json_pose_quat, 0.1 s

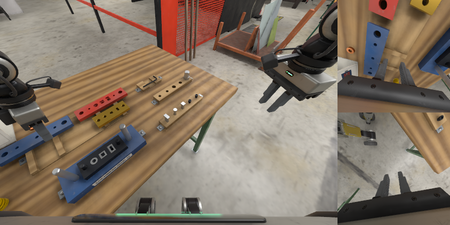R 360 -292 1012, 0 0 -100, 97 24 0, 24. L 301 382 944, -19 14 -97, -62 -78 1, 33. Base. Head 0 52. Camera 115 0 1284, 62 0 -79, 0 -100 0
{"right": {"position": [0.360, -0.292, 1.012], "rotation": [0.000, -0.615, -0.789, -0.001], "gripper": 0.024}, "left": {"position": [0.301, 0.382, 0.944], "rotation": [0.033, -0.937, 0.328, 0.113], "gripper": 0.033}, "base": [0.000, 0.000, 0.000], "head": [0.001, 0.908]}

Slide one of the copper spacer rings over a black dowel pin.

{"left": {"position": [0.323, 0.429, 0.937], "rotation": [0.039, -0.931, 0.348, 0.100], "gripper": 0.037}}
